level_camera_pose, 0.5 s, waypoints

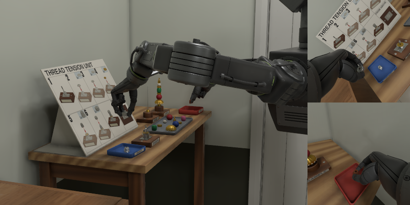R 171 351 1991, -49 87 -3, -5 0 100, 5, tips 13 27 104, 13 51 105, 6 38 53, -9 36 47, -18 35 43. L -85 270 1318, 0 100 0, 83 0 -56, 13, tips 12 -28 104, 20 -54 105, 4 -53 104, -8 -36 47, -18 -35 43. Base. Camera 409, 0 18 98, 100 0 0
R543588748451587497495500600005t500500500i500500500m500500500r500500500l500500500 L479568579500600500583500444013t500500500i500500500m500500500r500500500l500500500 B500500500

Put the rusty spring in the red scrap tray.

R543589749451587498496500600000t501510497i502490497m500499501l501499501 L479568579500600500583500444000t502485494i499510497m501506498r500501500
